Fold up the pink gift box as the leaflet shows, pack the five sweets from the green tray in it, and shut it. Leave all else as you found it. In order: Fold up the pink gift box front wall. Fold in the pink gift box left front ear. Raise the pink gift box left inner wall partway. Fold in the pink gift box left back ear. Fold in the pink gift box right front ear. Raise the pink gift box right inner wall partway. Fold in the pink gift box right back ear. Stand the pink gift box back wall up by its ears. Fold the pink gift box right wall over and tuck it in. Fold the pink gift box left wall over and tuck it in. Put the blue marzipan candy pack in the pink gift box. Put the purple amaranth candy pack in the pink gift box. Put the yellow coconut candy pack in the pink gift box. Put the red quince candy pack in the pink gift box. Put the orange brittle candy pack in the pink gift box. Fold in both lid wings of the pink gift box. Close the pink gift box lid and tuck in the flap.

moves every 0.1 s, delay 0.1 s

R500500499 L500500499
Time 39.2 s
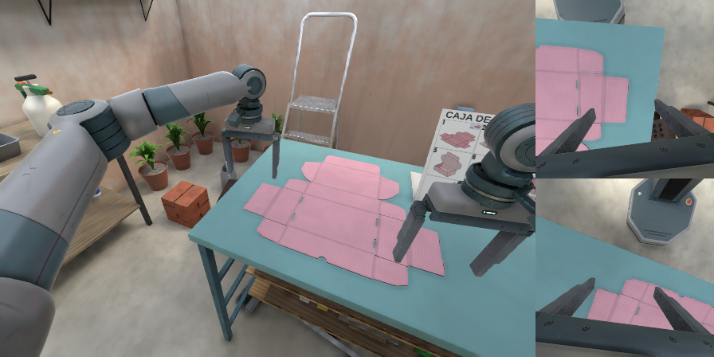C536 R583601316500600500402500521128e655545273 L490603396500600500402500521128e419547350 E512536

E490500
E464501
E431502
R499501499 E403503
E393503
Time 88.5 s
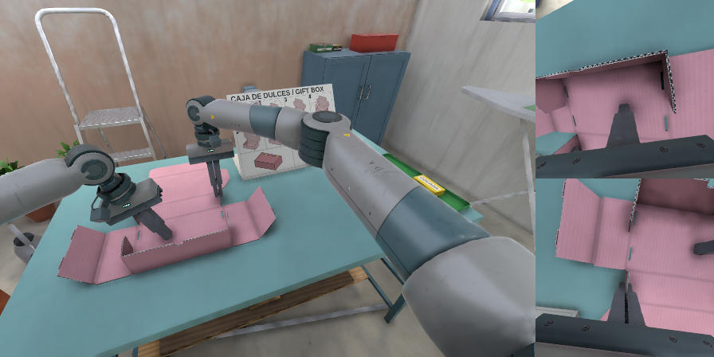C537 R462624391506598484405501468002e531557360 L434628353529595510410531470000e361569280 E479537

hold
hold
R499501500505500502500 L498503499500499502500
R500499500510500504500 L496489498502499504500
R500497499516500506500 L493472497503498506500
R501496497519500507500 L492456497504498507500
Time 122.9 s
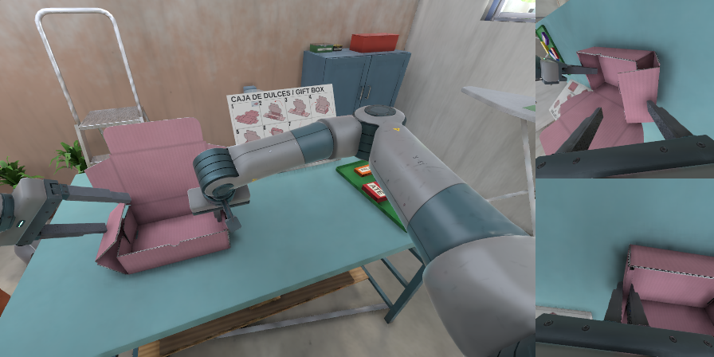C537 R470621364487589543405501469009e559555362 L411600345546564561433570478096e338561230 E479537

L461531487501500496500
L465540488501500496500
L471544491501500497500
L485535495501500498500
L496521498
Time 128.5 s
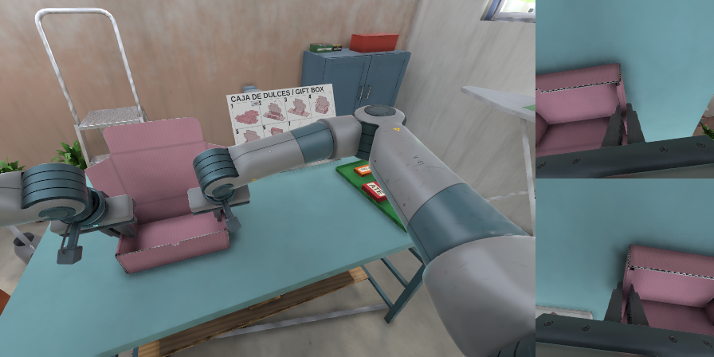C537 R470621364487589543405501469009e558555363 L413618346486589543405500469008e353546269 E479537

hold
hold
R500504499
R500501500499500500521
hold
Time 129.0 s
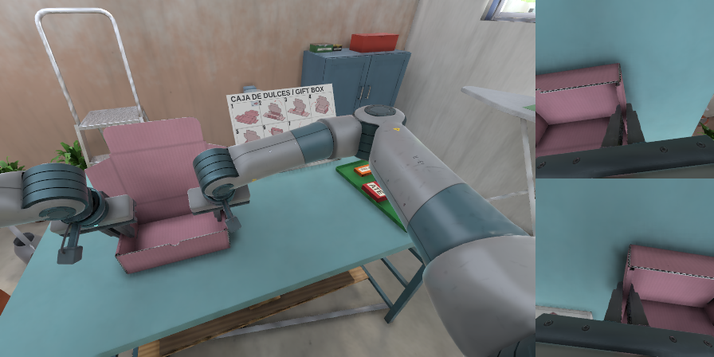C537 R470621364487589543405501469011e559555362 L413618346486589542405500469008e353546269 E479537

hold
hold
R501497498
R503482490
R504464482
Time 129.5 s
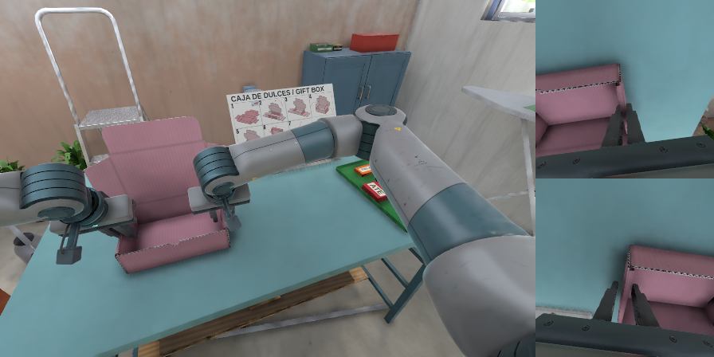C537 R470620363487589543405500470030e559554362 L413618346486589543405500469008e353546269 E479537

R500452476498499502500e500466498
R490451477495499504500e495468497
R466466485488497509500
R442483494482496514470
R425495501477496517500
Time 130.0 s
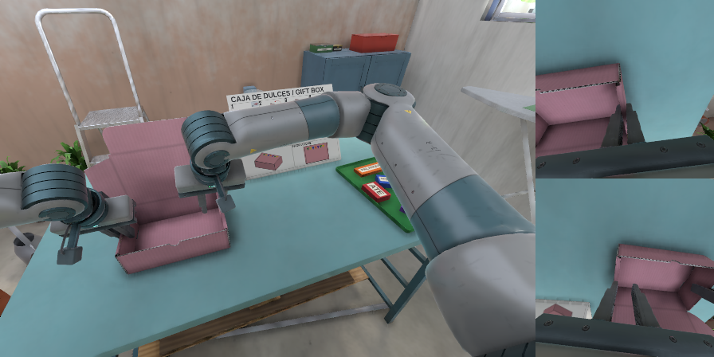C537 R461603356477592532406488468028e557546362 L413618346486589543405500469008e353546269 E479537

R419498503476495519500
R417498503476495520500
R419499503477496520500
R424502500482497517500
R432507496487498512500
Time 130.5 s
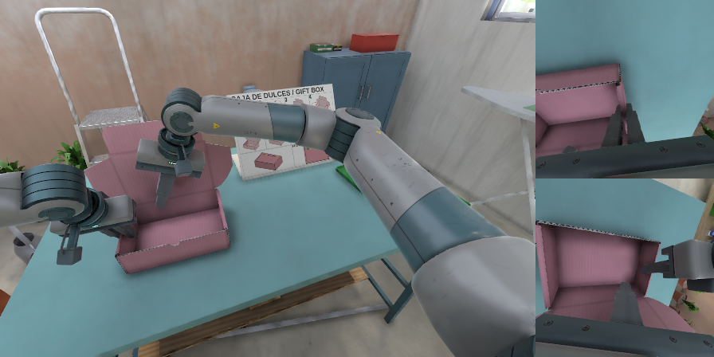C537 R427602357453588498416454472000e542559361 L413618346486589542405500469008e353546269 E479537

R445511492
R459515491498500504500
R476517493500500502500
R489517496
R497512498
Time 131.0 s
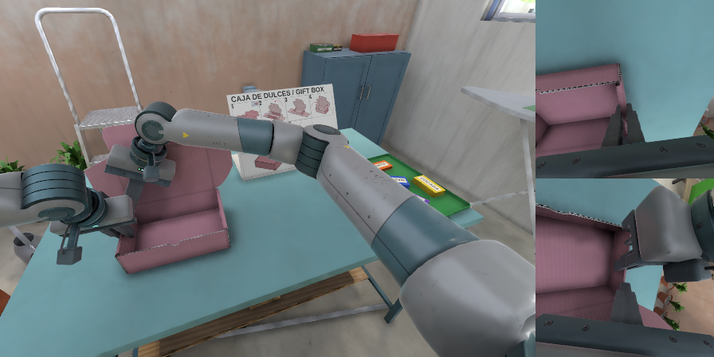C537 R411607354448585492419448474000e530565359 L413618346486589543405500469008e353546269 E479537

hold
R500503500
hold
hold
hold
hold
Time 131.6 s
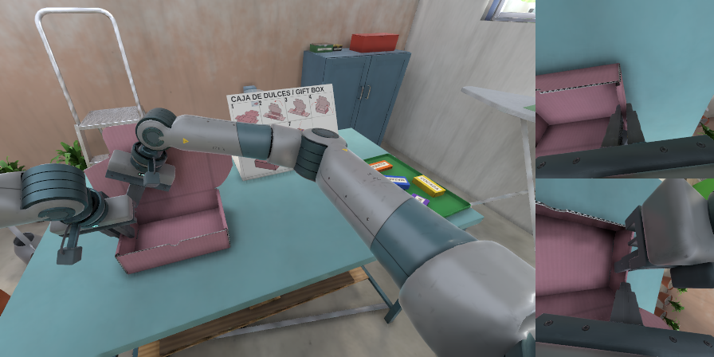C537 R411609354447585492419447474000e530566359 L413618346486590542405500469008e353546269 E479537

R500505499 L499511499
R500509499 L499513499
R500512499 L499516499
R500514500 L499519499
R500518500 L499522499
R500521500 L499525498
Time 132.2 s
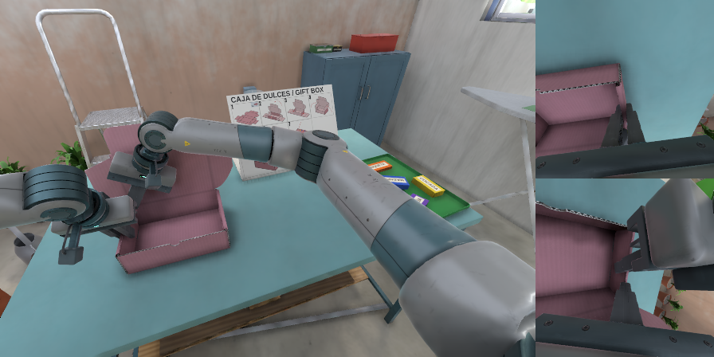C537 R410610354446584492420446474000e530568359 L412619346486589543405500469009e353547270 E479537

R500522500 L499525498
R499520499 L499523499
L499522499
L499520499
hold
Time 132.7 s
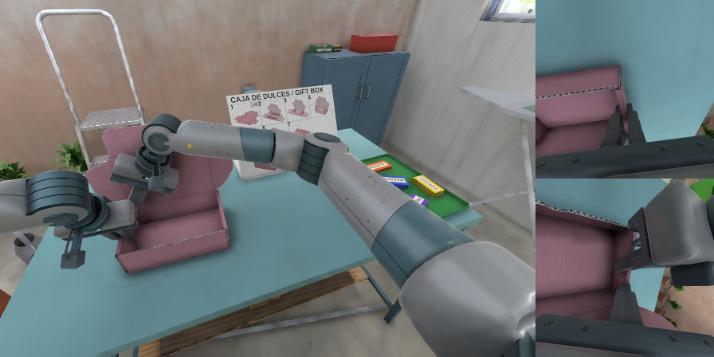C537 R411611355445583492421445474000e531569360 L412621346486589543405500469010e353549270 E479537

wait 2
L499509499
L500502499498499500521
L500501499
L500500500
hold
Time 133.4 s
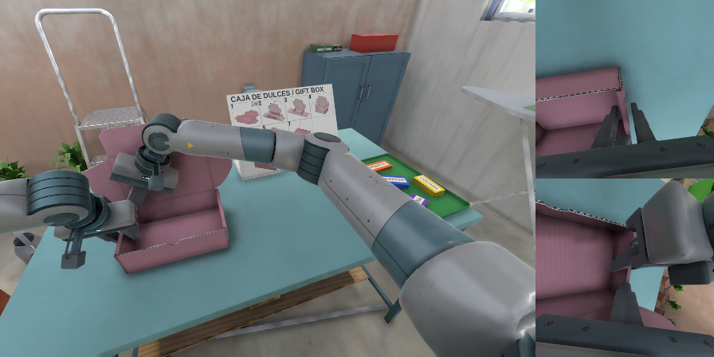C537 R411611354445583491421445475000e531569359 L412621346486590542405500469030e353548270 E479537

R500517500 L500497498e501493500
R500506500 L502483491
R502492500 L505465483500501500514
R511480503 L506452476499500500500
R523469507 L503450469497500499500
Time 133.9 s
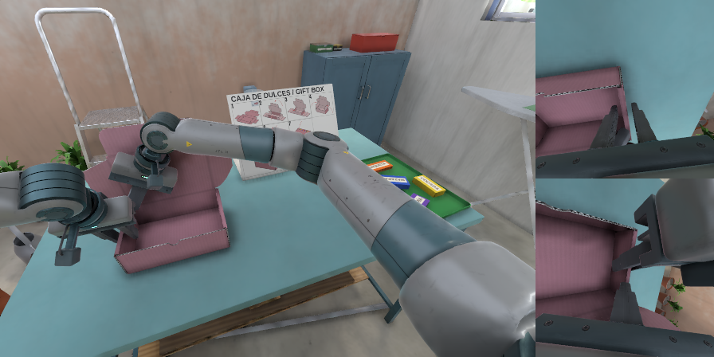C537 R411610354447584491419447475000e531566359 L414613342486590541405500469043e353542266 E479537

R543467512 L492456458492499497500e489470469
R558472516501500500540 L479465447486499495500e483476456
R567478516501500498540 L470472439481498493500e480485449
R572482513501499496540 L467476437479498492500e481493449
R576487508501499494534 L468479442480498493500
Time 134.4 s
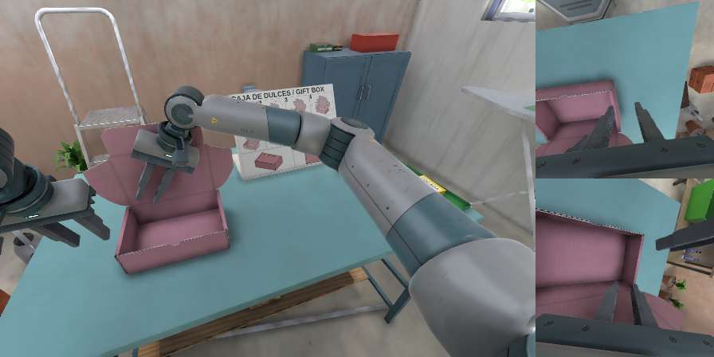C537 R432597359448585493419448474052e552560362 L407597322491596526405500467044e346533249 E479537

R579491504501499492500 L471481448481498494500
R580494502501499491500 L475484455484498495500
R580495501501498490500 L479486462486499496500
R580495500501498490500e556487490 L486491474490499497500
R580495501501498490500e554487488
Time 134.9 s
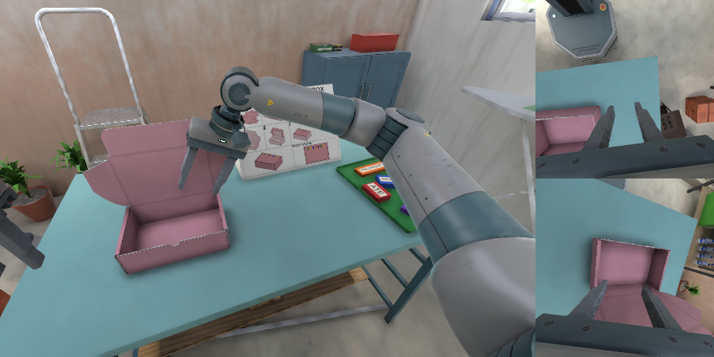C537 R465593362458590495414458472074e577556360 L396589302499600503406500465044e342533235 E479537

R580496505501499490500e555489485
R580498509501499489500e553490483
R579502515501499489500
R577503521501498489500 L500501499
R577504523501498489500
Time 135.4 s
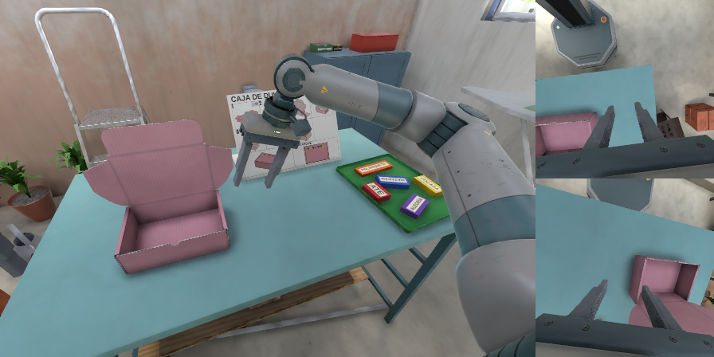C537 R498592366471596496409471469074e600552353 L394588300500600499406500465044e342533235 E479537

R577505523501498489500
R578505517502499489500
R579504511502499489500e543498474
R580504504502499490500e543497471
R580503500502499490500e542498469
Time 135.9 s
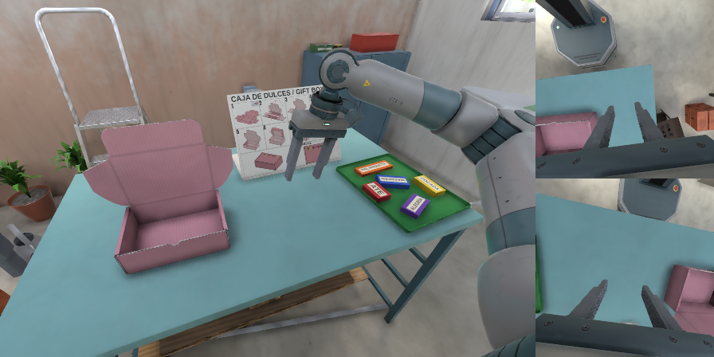C537 R532594374486599498407486467074e618552342 L394588300500600499406500465044e342533235 E479537

R580504498501501490500e541500467
R578505500501506490508
R571508508500517492500
R561512515500528494500
R549515521499536497500
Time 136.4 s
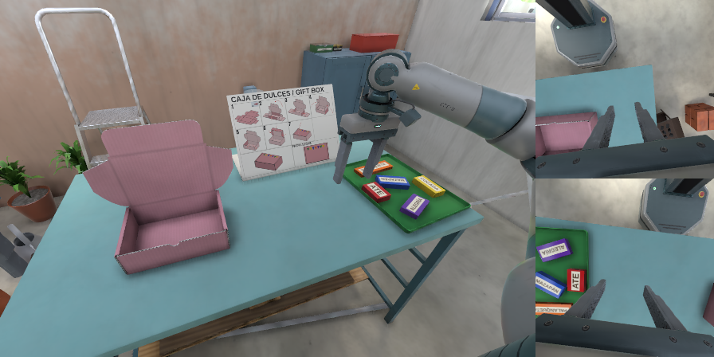C537 R564596375498600500403498477082e634553329 L394588300500600499406500465044e342533235 E479537

R540516524500540498500
R535516525500541499500
R533516525501541499500
R533515525501541499500
R532515525501540500500
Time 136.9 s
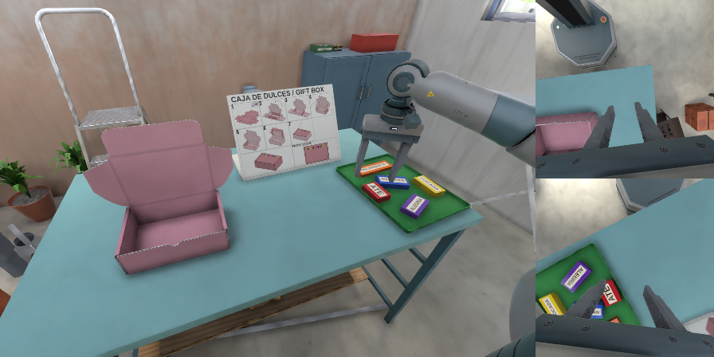C537 R581602386500600499406500535082e637555325 L394588300500600499406500465044e342533235 E479537

R532515525501540500500e501500497
R532515525501540500500
R532515525501541499500
R532515525501541499500
R532516524500540499500
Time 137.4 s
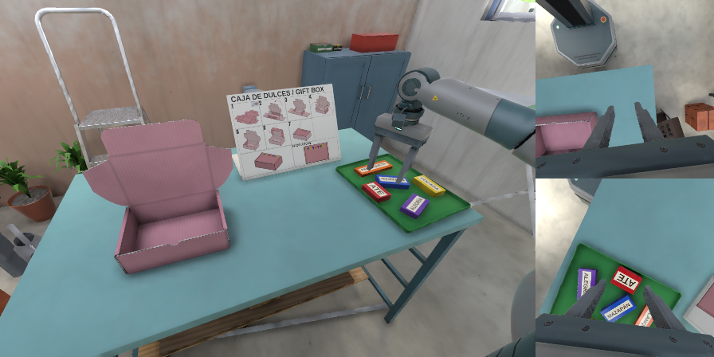C537 R595608397500600499444500583082e637556325 L394588300500600499406500465044e342533235 E479537

R531515523501539500500
R528513522501536500500
R525512519501532500500
R522510517501527499500
R519509514501523499500
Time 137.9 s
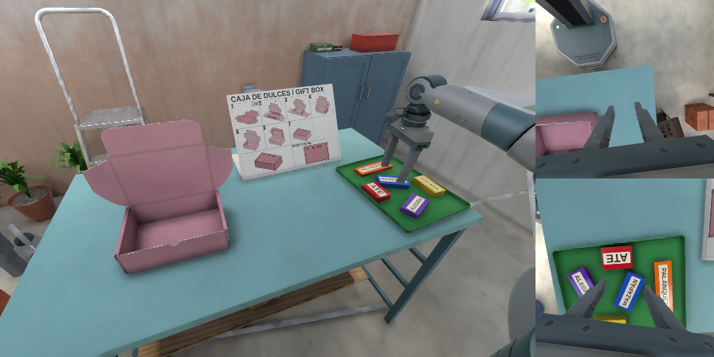C537 R607614407499600499495501600082e635558328 L394588300500600499406500465044e342533235 E479537

R512506509501515499500
R506503504
hold
hold
R500500499500500500500
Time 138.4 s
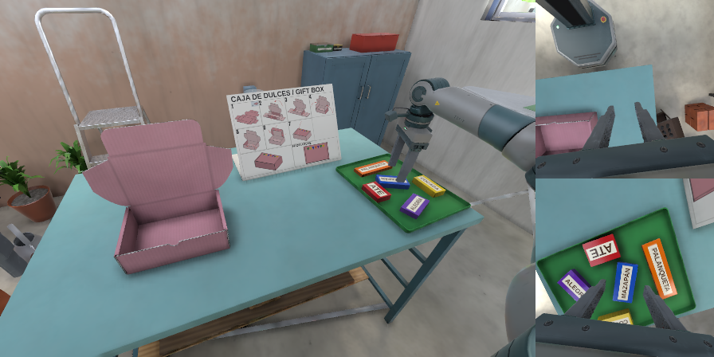C537 R611616410500600500512500599082e634558329 L394588300500600499406500465044e342533235 E479537

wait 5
L500500498
hold
hold
L500501499
hold
hold
R500507499500500500492
R500515499
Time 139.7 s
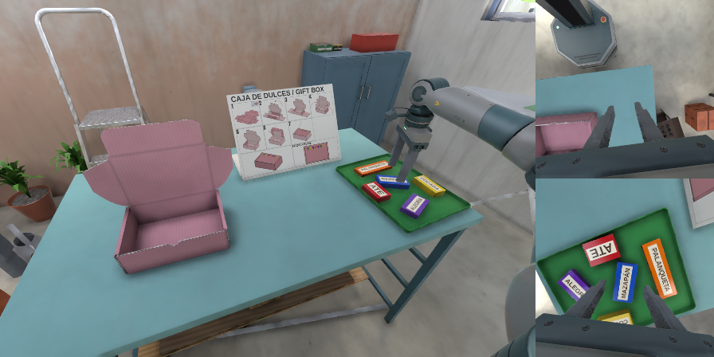C537 R611616410500600500512500599082e634558329 L394588300500600499406500465044e342533235 E479537

R500524499
R500528499
R500525498
R500519499501500500488
R500510499
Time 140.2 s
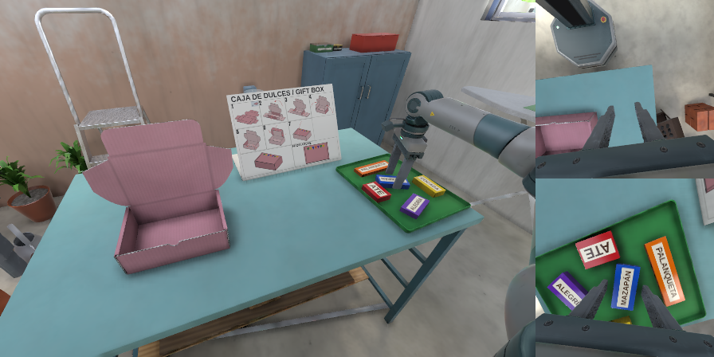C537 R611626410500600499512501599063e634561328 L394588300500600499406500465044e342533235 E479537

R500504499501499500460
R500501499500499500460
R500500499500500500490
R500500500500500500490
R499496499500500500490
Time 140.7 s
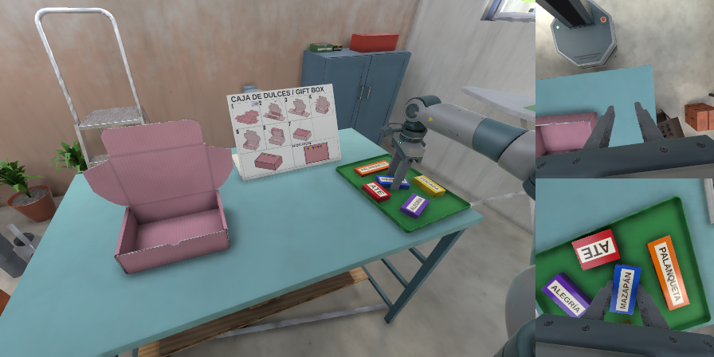C537 R611628410501600500512500599049e635561328 L394588300500600499406500465044e342533235 E479537

R497475498500499500500
R490454495500496501500
R472450488500488501500e499484502
R452462480500480500500e498488503
R436479475500474499500e495493506
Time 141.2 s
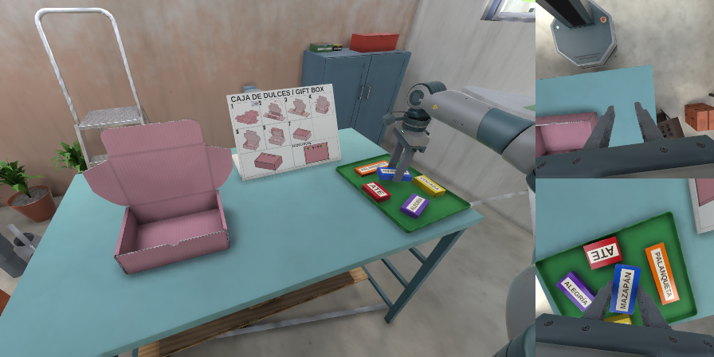C537 R606615408500600500504500600049e635557328 L394588300500600499406500465044e342533235 E479537

R430490472500471500500e491498510
R428494471499470500500e488499512
R428495470499470501500e483499516
R427495471499470501500e479499519
R427496471499469501500e476499521
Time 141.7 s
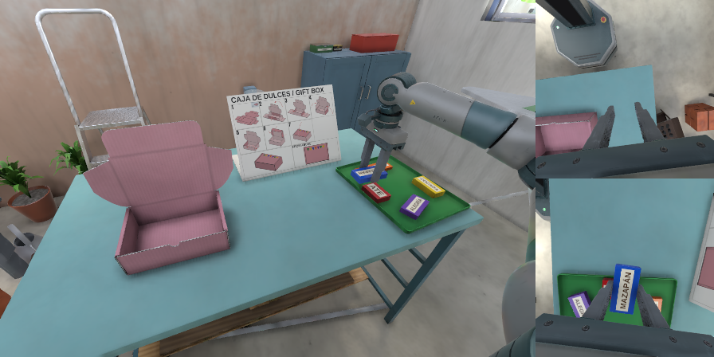C537 R576610396501600501462500593049e630557333 L394589300500600499406500465044e342533235 E479537

R426496471499469501500e472499524
R427496470499470501500e466498527
R427495471499470500500e464497527
R428495470500470500500
R428495471500470500500
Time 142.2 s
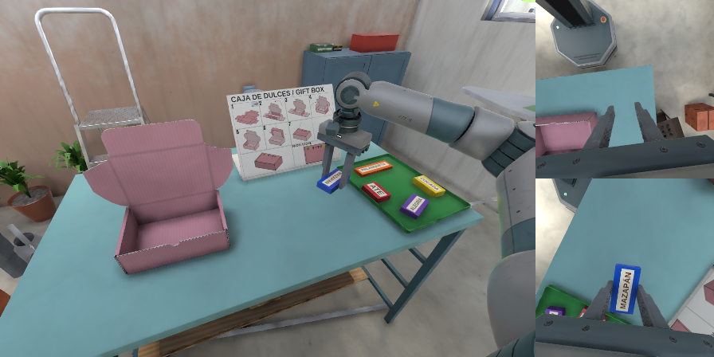C537 R545607384501600500425500566049e615555344 L394588300500600499406500465044e342533235 E479537

R428495471500470501500
R428495471499470501500
R428496471499470501500
R427496471500470500500
R427496472500471500500e436494521
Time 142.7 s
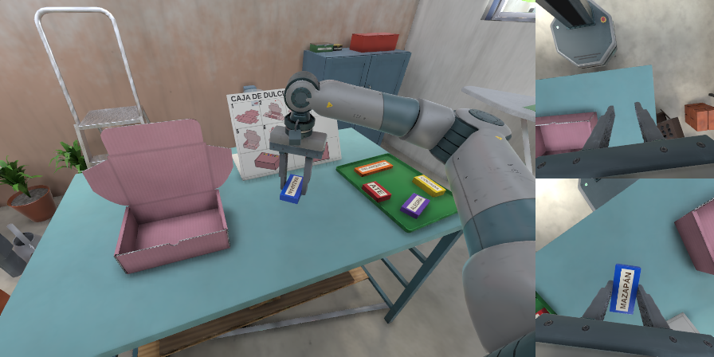C537 R514605372501600500404501527049e592554356 L394588300500600499406500465044e342533235 E479537

R427496475500475501500
R426497478500479501500
R425499481500484501500
R424500483500487501500
R424500485500489501500
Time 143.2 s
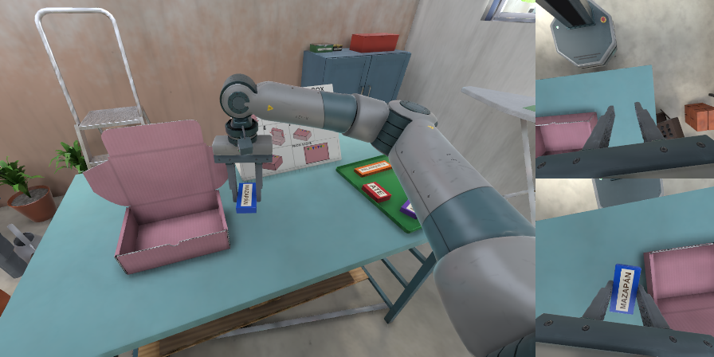C537 R482604362501600500400501494049e561553362 L394588300500600499406500465044e342533235 E479537

R425500486500489501500
R426500487501490501500
R427500487501490501500
R433500488501491501500
R440500489501492501500
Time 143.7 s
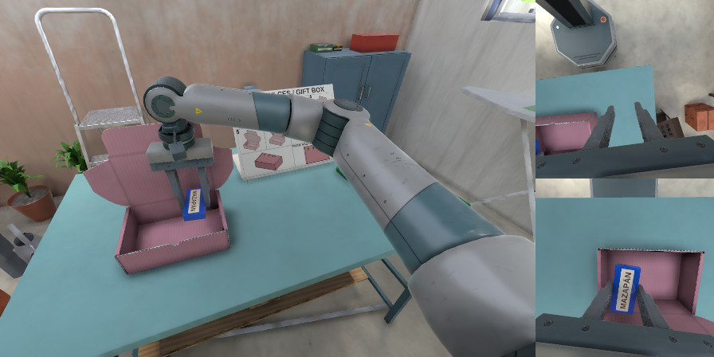C537 R449604357501600499402501478049e530551359 L395588300500600499406500465044e342533235 E479537

R448500491501493501500
R457500493501495501500
R472500495501497501500
R487500498
hold
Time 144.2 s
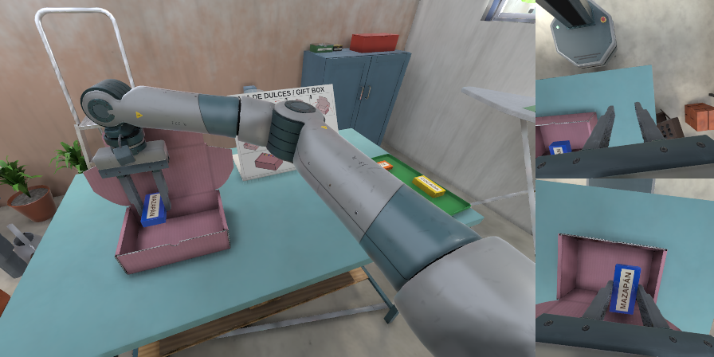C537 R430604353501600500405501470049e514550353 L395588300500600499406500465044e343533235 E479537

hold
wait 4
R502500499
hold
hold
hold
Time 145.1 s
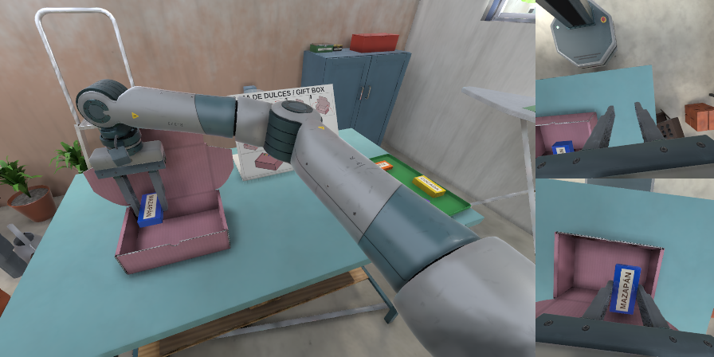C537 R430604353500600500405500470049e514550353 L395588300500600499406500465044e342533235 E479537

R501510500
R502520500
R502532500500499500500
R502539500
R501545499
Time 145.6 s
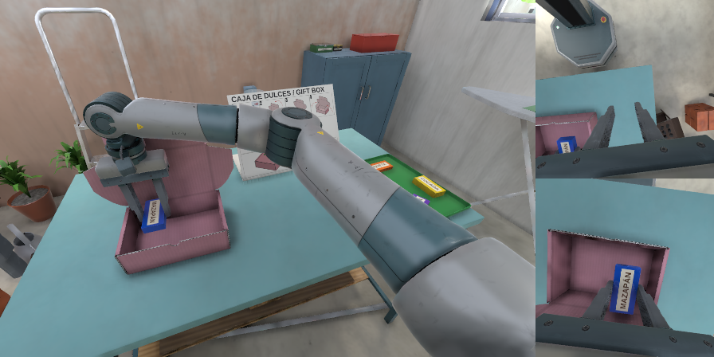C537 R430613353500600500405500469049e514555354 L395588300500600499406500465044e342533235 E479537

R501547499
R501538499
R501526500
R501513500
R501506499500500500514
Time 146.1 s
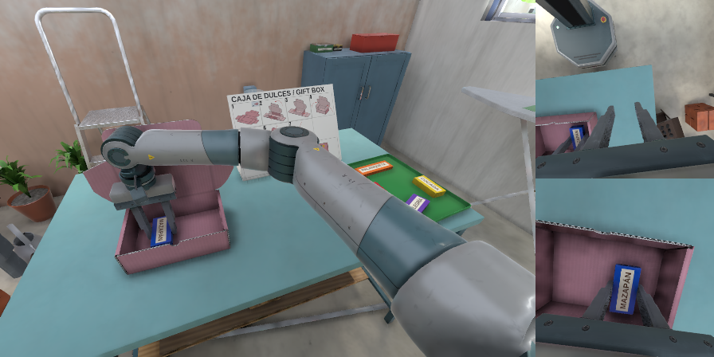C537 R430628353500600500405500469049e515564354 L395588300500600499406500465044e342533235 E479537

hold
hold
hold
R501496500
R501475500
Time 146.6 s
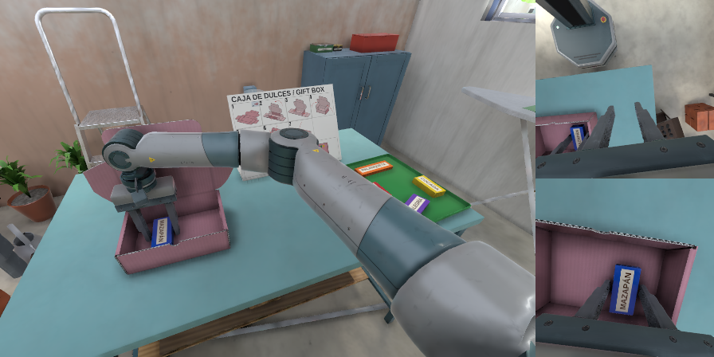C537 R430628353500600500405500469063e515564354 L395588300500600499406500465044e342533235 E479537

R502451500500500500511
R509436501500501500500
R521437502500503500500
R541457506500506500500
R559478510500509500500
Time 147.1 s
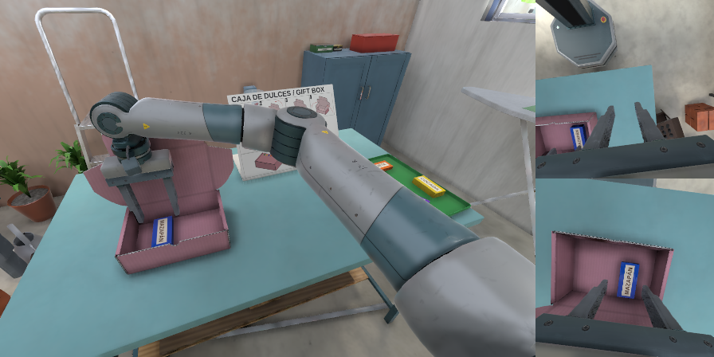C537 R436606355500600500404500472074e520551356 L395588300500600499406500465044e343533235 E479537

R571494512499511500500
R575499512499512500500
R576501512499512499500
R576501512499511499500
R576501512499511499500
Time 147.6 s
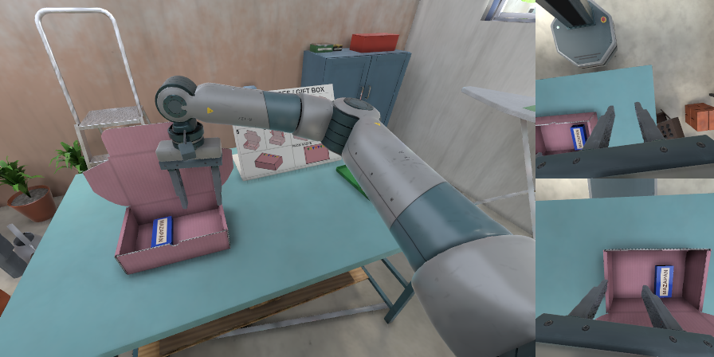C537 R466604360500600500401500488074e550552362 L394588300500600499406500465044e342533235 E479537

R576502511500511499508
R576503511500512499500
R576504510500513499500
R576505510499513500500
R576506510499513500500e570504481
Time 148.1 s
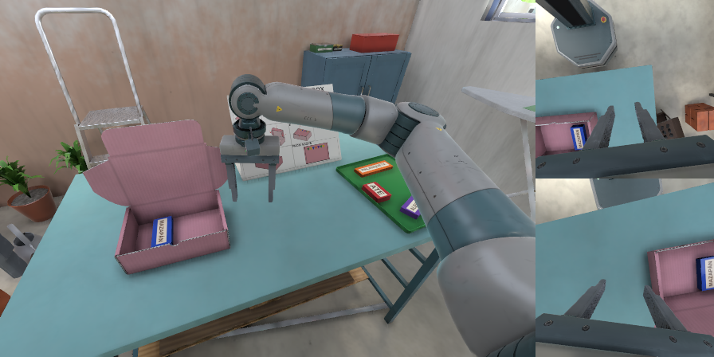C537 R499605365500600501400500506082e582554359 L394588300500600499406500465044e342533235 E479537

R575507509499514499500e569502477
R575508509500514499500
R575508508500514499500
R575508508500514500500
R575508508500514500500
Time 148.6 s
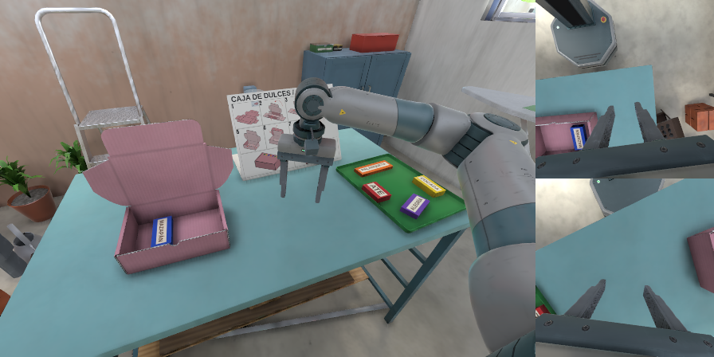C537 R531608369500600500404500526082e611556347 L394588300500600499406500465044e342533235 E479537

R575508508500514499500
R575508509500514499500
R575508508500514499500
R575507508500514499500
R575507508500514499500e540497458
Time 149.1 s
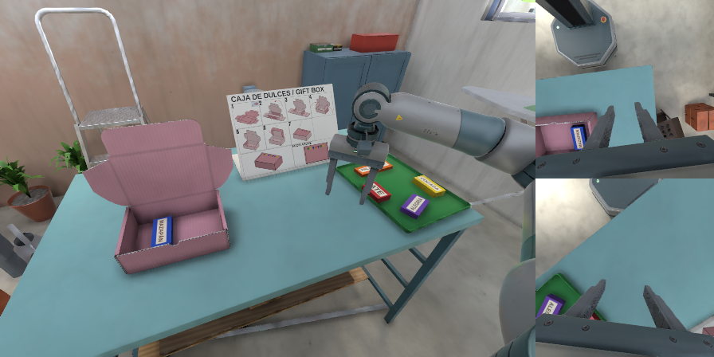C537 R563611373500600500411500546082e634558329 L394588300500600499406500465044e342533235 E479537

R574508509500514500500
R574508509500514500500
R573508508500514499500
R572507508500514499500
R566507507500513499500
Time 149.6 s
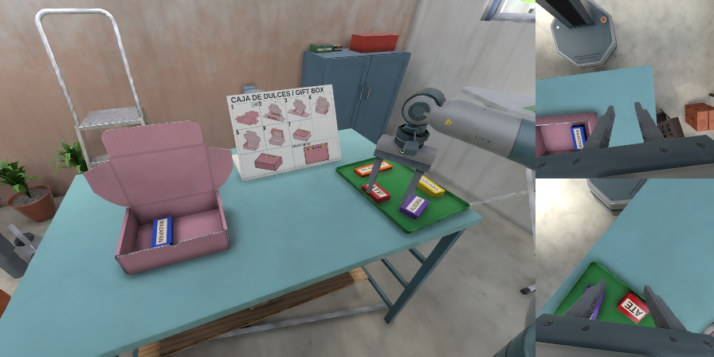C537 R594615378500600499423500563082e647557312 L394589300500600499406500465044e342533235 E479537

R559506506501511499500
R551505505501510499500
R543504504501508499500
R529503503
hold
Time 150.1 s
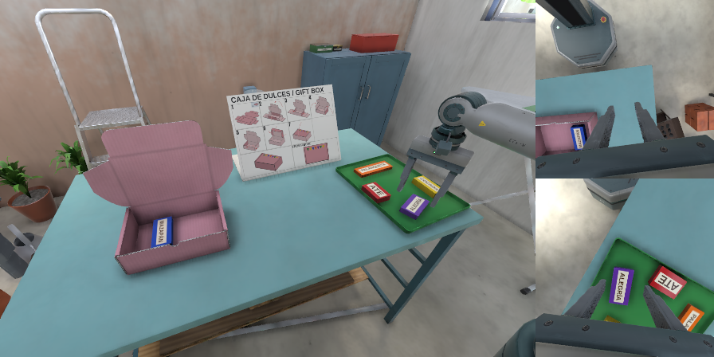C537 R615617380500600500432500574082e652557304 L394589300500600499406500465044e342533235 E479537

R504501500500501500500
hold
hold
R500507499500500500492
R500514499
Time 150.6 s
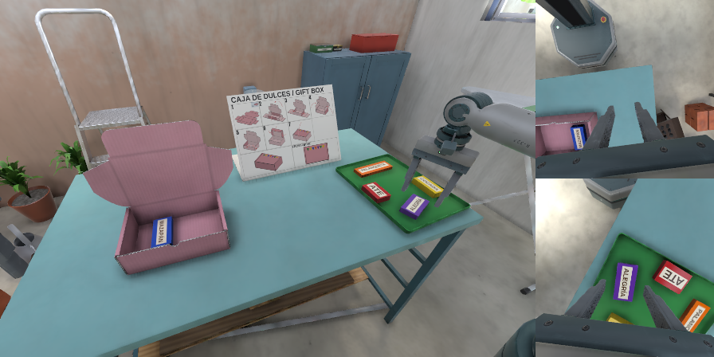C537 R617617380500600500433500574081e652557303 L394589300500600499406500465044e342533235 E479537

R500523499
R500527500
R500524500
R500519499501500500488
hold
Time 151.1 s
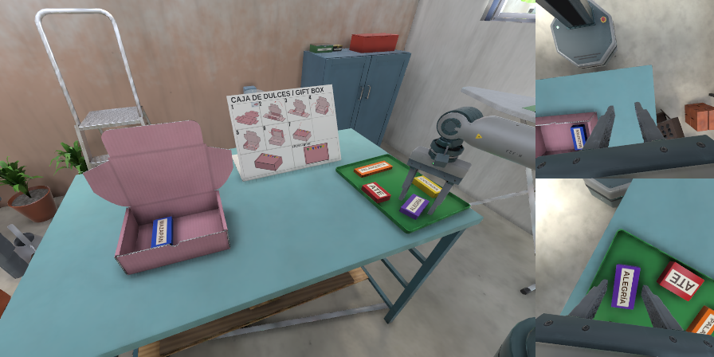C537 R617627380500600499433500574062e652558303 L394589300500600499406500465044e342533235 E479537

R500505499501500500460
R500501499500500500460
R500501499500500500490
R500501499500500500490
R500497499500500500490
R497477499
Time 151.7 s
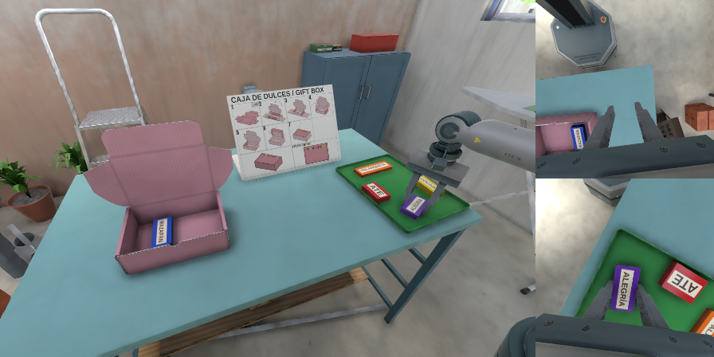C537 R617628380500600500433500574048e652558303 L394589300500600499406500465044e342533235 E479537

R491456499500498500500
R473451496500494500500
R454462493500489499500
R438479491500486499500
R431489490500484500500e482499530 Le500500499
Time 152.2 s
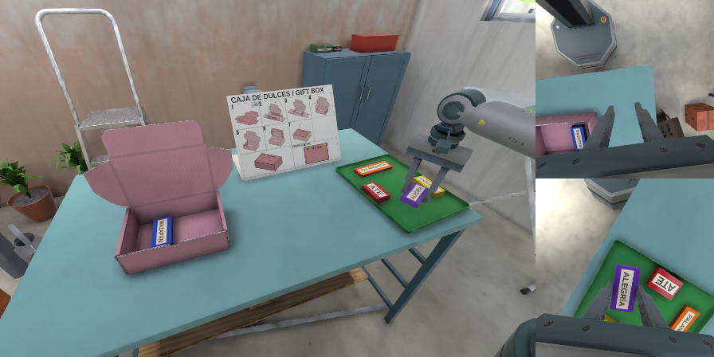C537 R606613379500600500427500568048e649557308 L394589300500600499406500465044e342533235 E479537

R428494489500484501500
R428494489500483501500
R427495489499483501500
R427496490499483500500
R427496490499483500500
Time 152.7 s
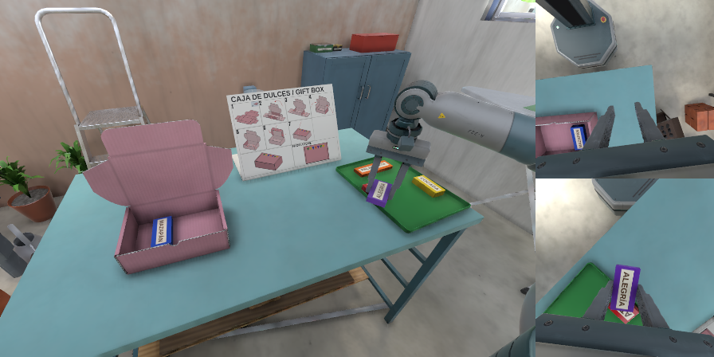C537 R576609375500600500413500548048e639557324 L394588300500600499406500465044e342533235 E479537

R427496490500484500500e460499543
R428495489500484501500e457497541
R428495489500484501500e453496540 Le500498499
R428496489500483501500e449498539
R427496490500483501500e444497538
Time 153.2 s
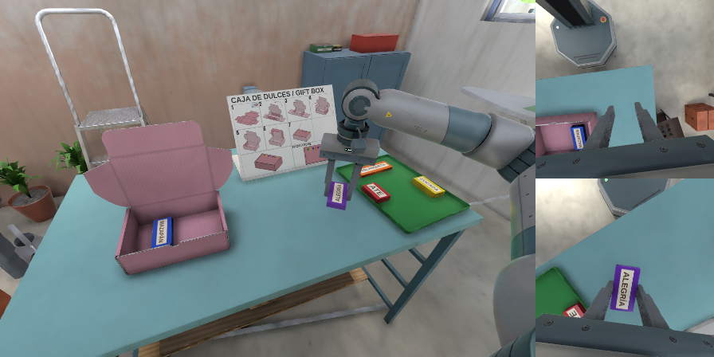C537 R544608371501600500403501526048e619557342 L394589300500600499406500465044e342533235 E479537

R427495490500483501500
R428495490500484501500
R428495489500484500500
R428496489500484500500
R427496490500484501500
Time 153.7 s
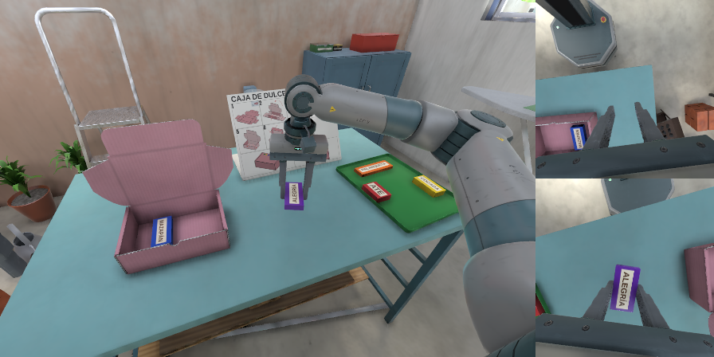C537 R513605367501600500400501501048e592554356 L394588300500600499406500465044e342532235 E479537

R428497490500485501500
R428498491501487501500e431494514
R428499491501489501500 Le499502500
R429500491501491501500e432493505
R431502491500492501500e433497502 Le500506500
